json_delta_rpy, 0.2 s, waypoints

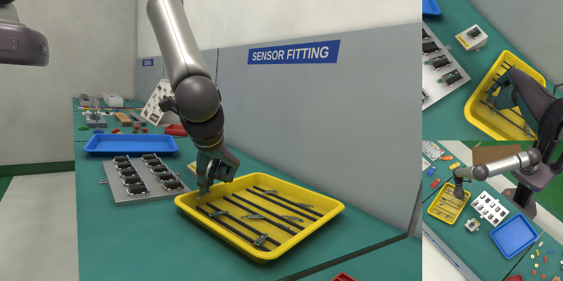R 469 -304 854, -11 14 -98, 92 40 -4, 0, tips 15 38 124, 17 52 125, 6 44 66, -10 42 58, -22 41 53. Base. Camera 208 -797 1096, 46 86 -23, 89 -46 7

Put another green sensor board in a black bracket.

{"arm": {"position": {"x": -4.5, "y": 16.9, "z": 19.2}, "rotation": {"roll": -0.6, "pitch": -2.4, "yaw": 11.0}, "thumb": {"thumb_x": 0.7, "thumb_y": 4.1, "thumb_z": -1.1}, "index": {"index_x": 0.4, "index_y": -3.9, "index_z": -1.2}, "middle": {"middle_x": 0.0, "middle_y": 0.2, "middle_z": -0.7}, "ring": {"ring_x": -0.1, "ring_y": 0.2, "ring_z": -0.1}, "little": {"little_x": 0.3, "little_y": -0.1, "little_z": 0.1}}}
